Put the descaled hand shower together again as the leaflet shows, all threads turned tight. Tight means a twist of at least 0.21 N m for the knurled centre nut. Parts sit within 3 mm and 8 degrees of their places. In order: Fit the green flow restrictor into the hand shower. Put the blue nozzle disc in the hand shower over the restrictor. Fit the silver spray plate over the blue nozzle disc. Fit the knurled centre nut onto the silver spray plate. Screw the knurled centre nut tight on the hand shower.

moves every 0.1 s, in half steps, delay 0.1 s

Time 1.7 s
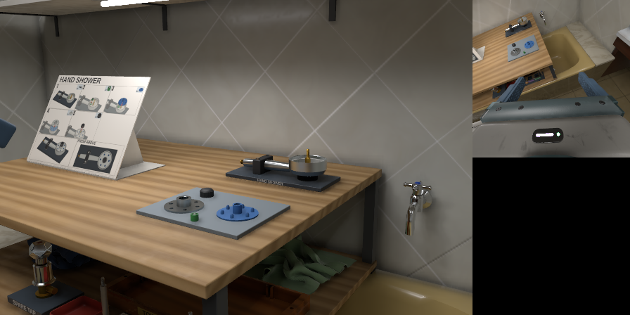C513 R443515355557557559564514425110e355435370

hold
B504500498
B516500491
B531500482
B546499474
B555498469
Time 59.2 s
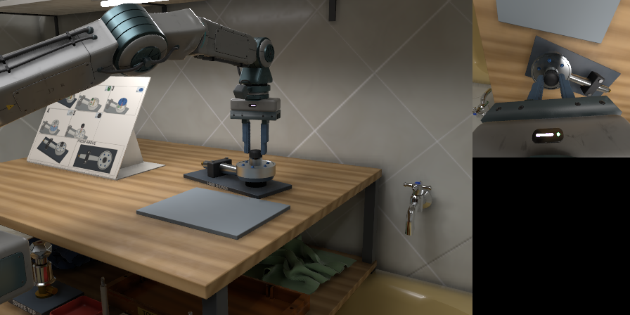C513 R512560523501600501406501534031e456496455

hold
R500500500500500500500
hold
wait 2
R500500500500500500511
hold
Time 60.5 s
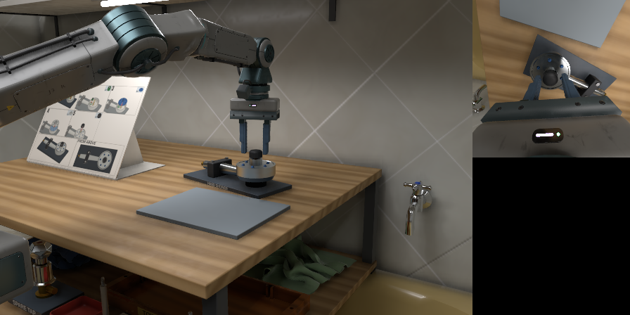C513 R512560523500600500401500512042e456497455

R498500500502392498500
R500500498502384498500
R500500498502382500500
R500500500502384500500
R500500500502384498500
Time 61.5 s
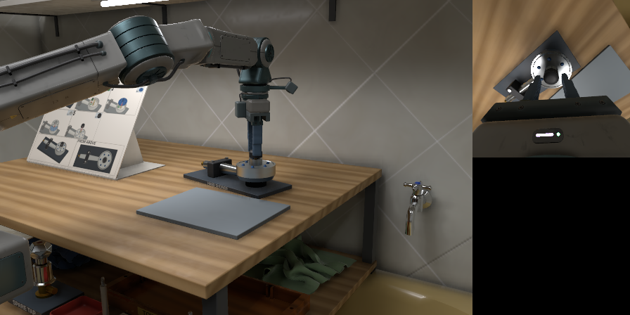C513 R511560523501600500538500407042e459501452

R498502500502384500500
R500500500502384498500
R500498498502382498500
R500500498502382498500
R500500500502382500500
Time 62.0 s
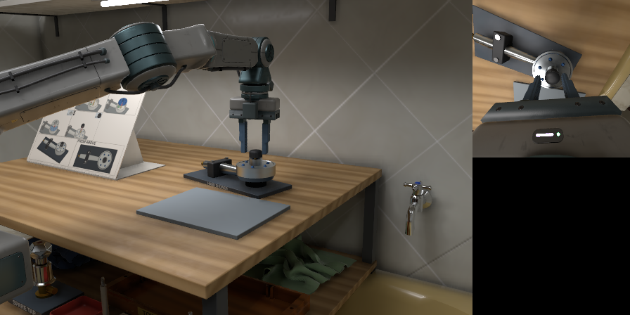C513 R511560523501600501597500477042e460503451

R500500500500382500500
R500500502502384498500
R498500500502384498500
R500500498502382498500
R498500500502382500500
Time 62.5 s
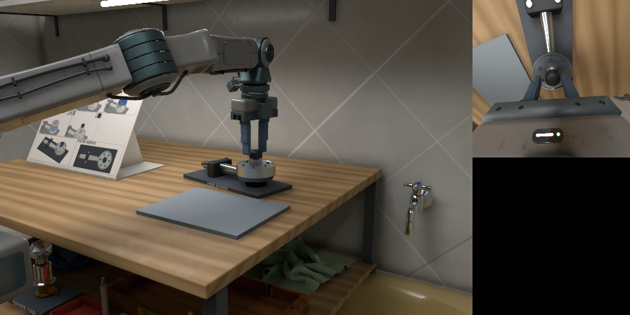C513 R511560523501600500568499573042e461505450

R500500500500384500500
R500498500502396500500
R500498500502412498485
R500500500500446498500
R500500498500478500500
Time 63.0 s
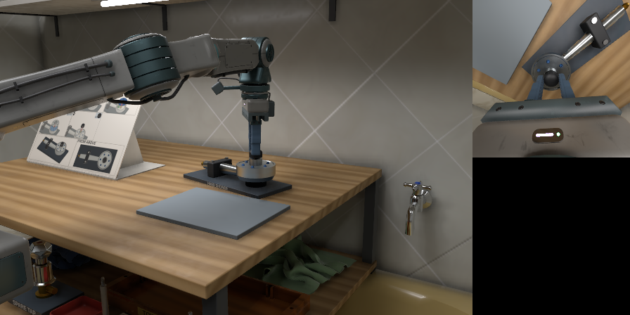C513 R511560523501600501481500598031e462507450

hold
R500500498500504500500
R500500500498530500500
R500500500498562500500
R500500498498592502500
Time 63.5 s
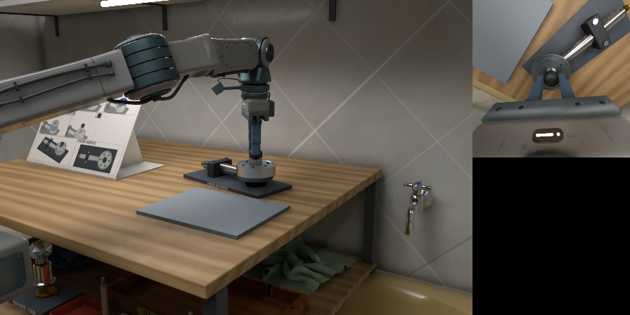C513 R511560523501600500501500600031e462507450

R498500498498608502500
R498500498498616502500
R498500496496618502500
R498500496496618502500
R496500494496618502500
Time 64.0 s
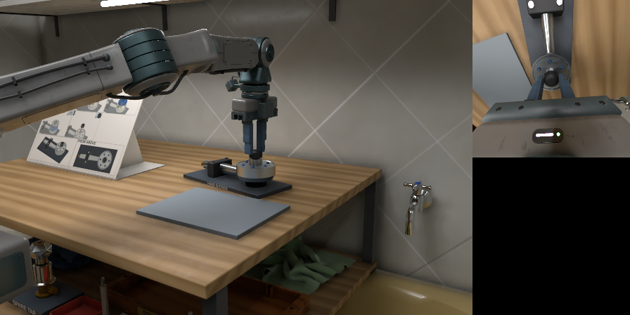C513 R511560524501600501579499561031e461505450

R496500494496618502500
R494500494498618504500e502498502
R494500496498618504500
R494500496498618504500
R492500496496618504500
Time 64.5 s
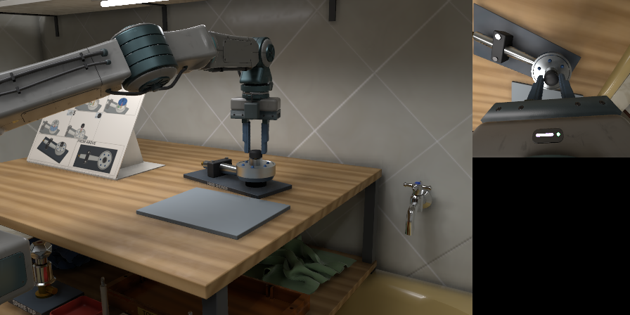C513 R512560523501600501587500451031e460503451

R492502496496618504500
R492500498498618504500
R494500498498618504500
R494500498496618504500
R494500498496618502500
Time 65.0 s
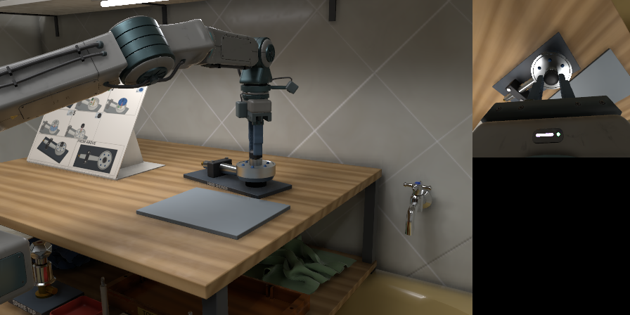C513 R512560523501600501510501401031e459501451

R494500498496618502500
R494500498498618504500
R494502498498618504500
R494502498498618504500
R492502498496618504500
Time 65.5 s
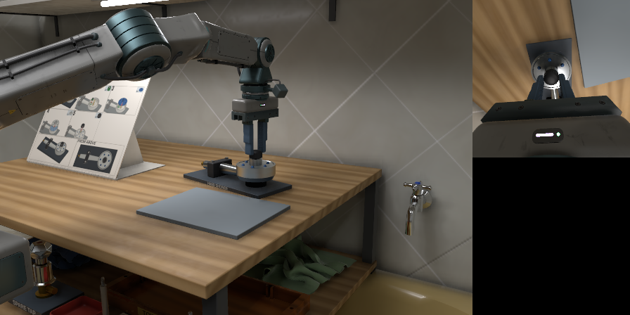C513 R512560523501600501418502443031e458498453

R492502498496616504500
R492502498496604504500
R492502498498588504500
R492502498498554504500
R492502498498522504500
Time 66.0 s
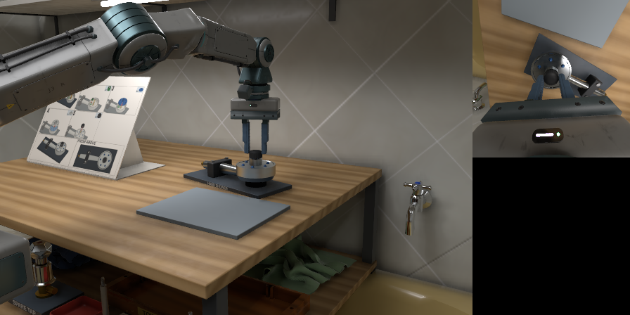C513 R512560523502600501404501529031e456495455

hold
R492502500500500502500
hold
hold
R498498500500500500500
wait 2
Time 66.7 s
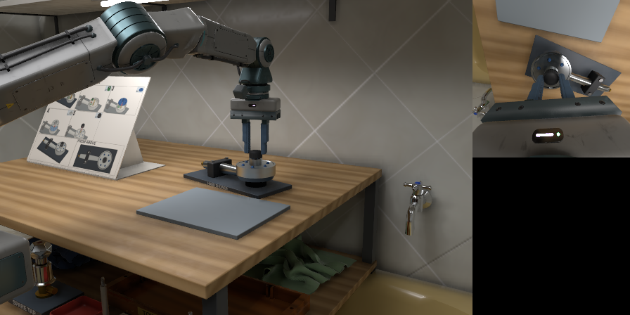C513 R512560523502600501406501534031e455495455

hold
R500500500500500500500
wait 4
R498500500500500500511
hold
hold
hold
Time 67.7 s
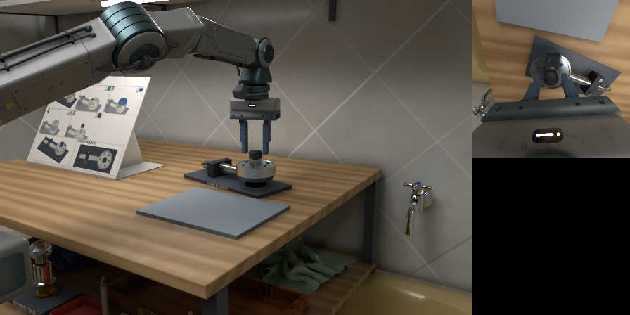C513 R512560523502600501406501534042e455495455

R498500500498480502500
R496500500498448502500
R494502500500418500500
R496500498502398500500
R498500498502388500500
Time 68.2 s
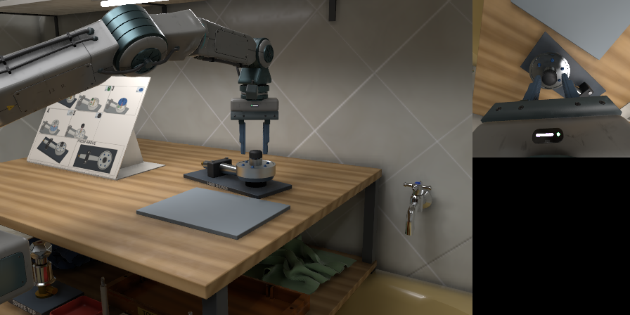C513 R511561523501600500400501493042e456496455

R500500500502384500500
R500500500502382498500
R500498500502382498500
R500500500502382498500
R500500500502382500500
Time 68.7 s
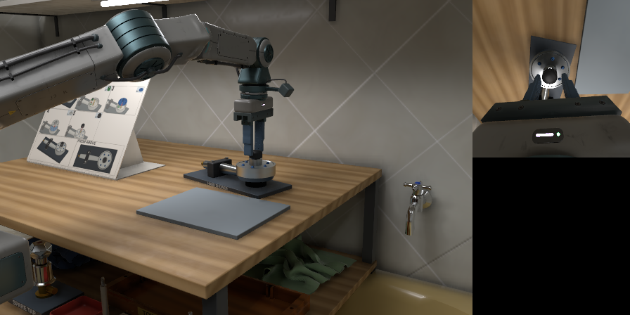C513 R511560523501600500457500410042e458498453

R500500498502382500500
R500500500502384498500
R500500500502384498500
R498500500502382498500
R500500500502382500500
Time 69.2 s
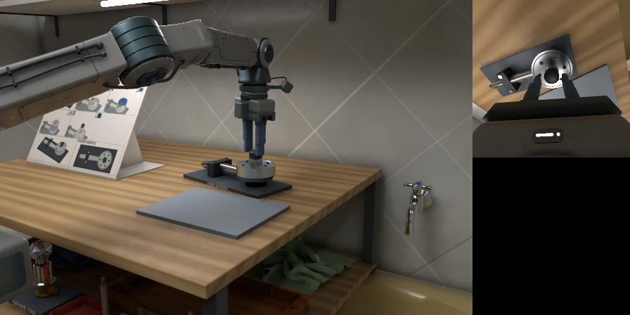C513 R511561523500600500566500425042e460501451

R500500500502382500500
R500500500502382498500
R500500498502382498500
R500500498502384498500
R500500500502384500500
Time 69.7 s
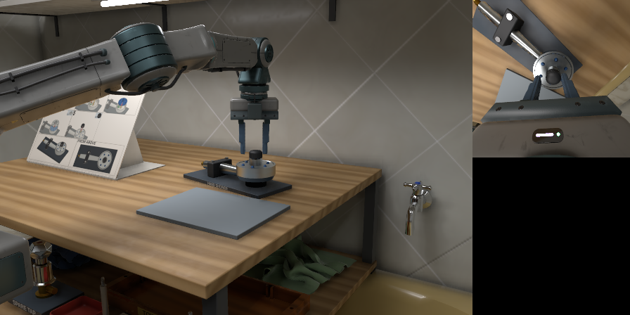C513 R511561522500600500599500511042e461503450

R500500500502382500500
R500498502502382498500
R500500500502382498500
R498500500502382498500
R500500498500390500500
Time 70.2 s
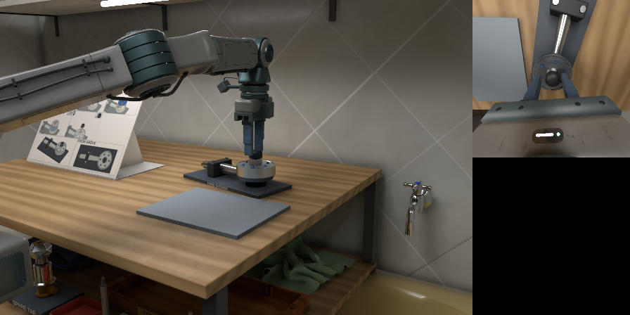C513 R511561523500600501539499592042e462505450

R500500500500404500500
R500500500500432500485
R498500500500468500500
R498500500500492500500
hold
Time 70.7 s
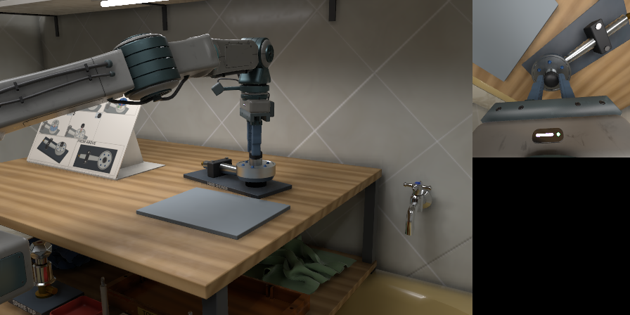C513 R511561523500600500480500598030e462507450

R498500498500518500500
R498500498500550500500
R498500498498582500500
R498500498498604502500
R498500496498616502500
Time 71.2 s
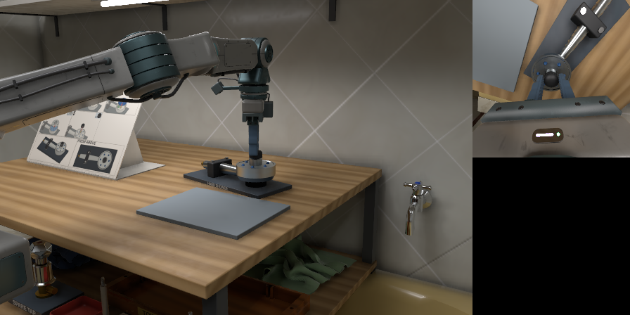C513 R511561523501600501520499598031e462506449

R498500496498620502500
R498500494496620504500
R496500492496620504500
R495500492496620504500
R493500490496620504500e500496498
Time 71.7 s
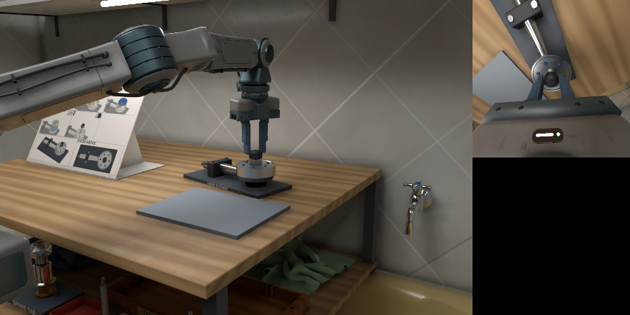C513 R512561524501600502595498532031e461504450

R494500494496620504500
R498500498498620502500
R496500498498620502500
R494500498498620502500
R494500498496620504500
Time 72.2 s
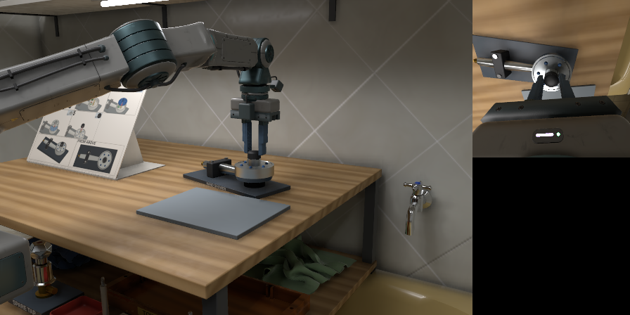C513 R512561523501600501574500433031e460502450

R492500500498620504500
R490500501498620504500
R490500503498620504500
R490500505498618504500
R490500505498618502500
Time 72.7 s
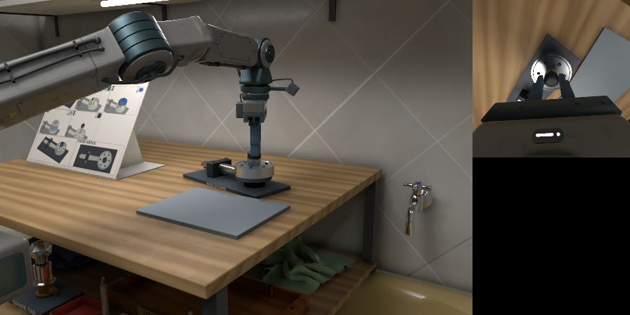C513 R512561522501600500467500406031e458499452

R492500507500620502500
R491500509500620502500
R491500509500620502500
R493500512500620502500
R493500512502612502500
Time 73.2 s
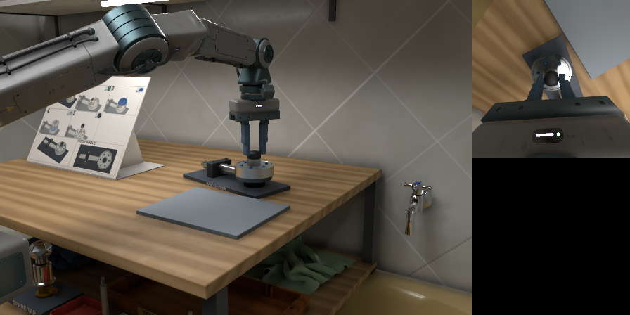C513 R511561521501600499404501473031e457496453

R495500510502598502500
R498500508502570500500
R497500510502536500500
hold
hold
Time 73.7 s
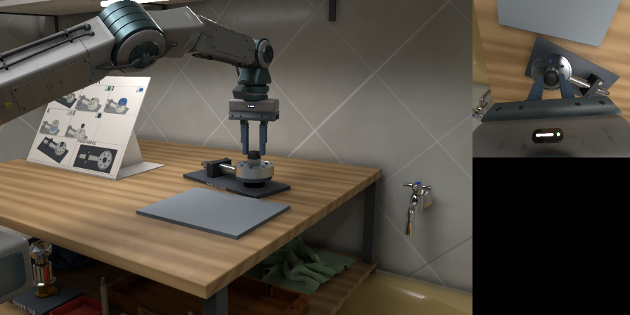C513 R511561521501600499406501533031e455494455

R500500502500500500500
hold
hold
hold
R500500500500500500500 B500500500
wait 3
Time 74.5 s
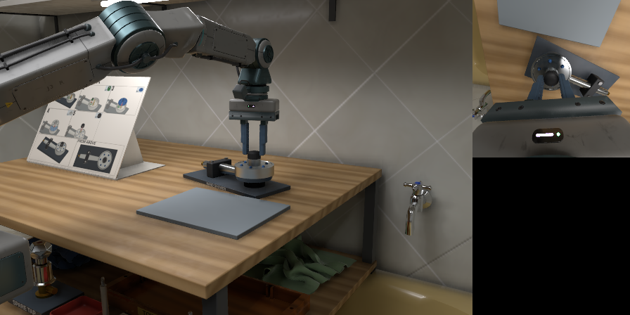C513 R511561521500600498405501532031e455494455

R500500502500500500511
hold
hold
R500500502504482500500
R498500506506450500500
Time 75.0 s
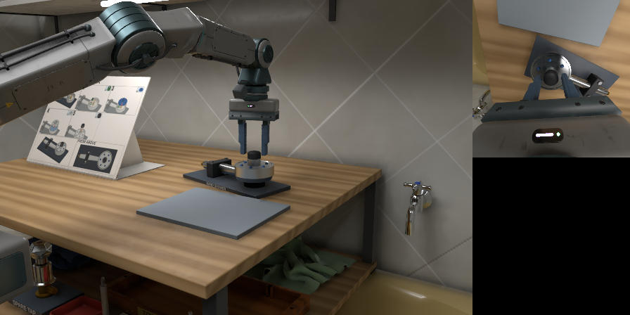C513 R511561522500600499405501531042e455495455

R498500504504418500500
R498500502502396498500
R500498500502386498500
R500498500502384498500
R500500500500382498500
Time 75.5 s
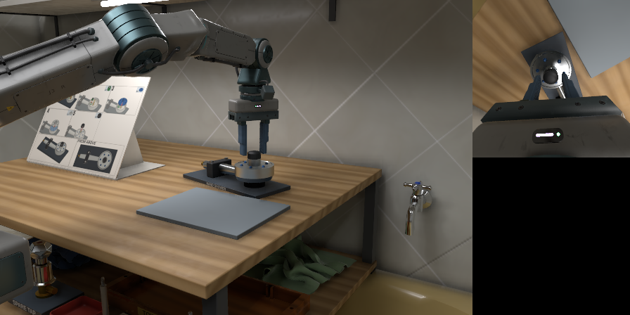C513 R511561522500600501418501442042e457496453

R500500500500382498500
R500498500502382500500
R500498500502382500500
R500500500502384498500
R500500500502384498500
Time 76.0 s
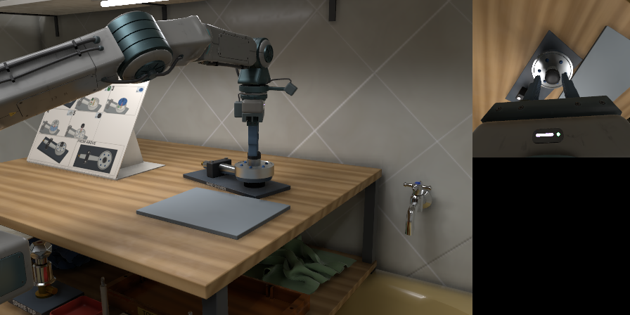C513 R511561523500600500500500400042e458499452

R500500498502382500500
R500500500502382500500
R500500500502382498500
R500500500502382498500
R500500498502384498500
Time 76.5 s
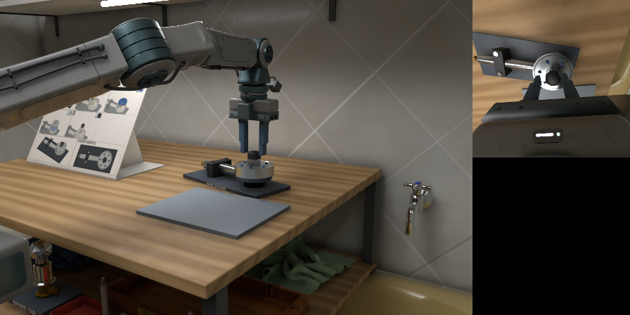C513 R511561522501600500587500451042e460501451

R500500500502384500500
R498498500502382500500
R498500500502382498500
R500500500502382498500
R500500500500382498500
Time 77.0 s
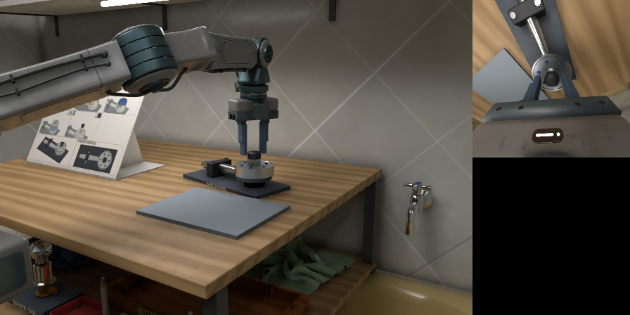C513 R510561522501600501579499561042e461504449

R500500500500382500500
R500500500502384500500
R500500498502392500500
R500500500502406498485
R500498500500436498500
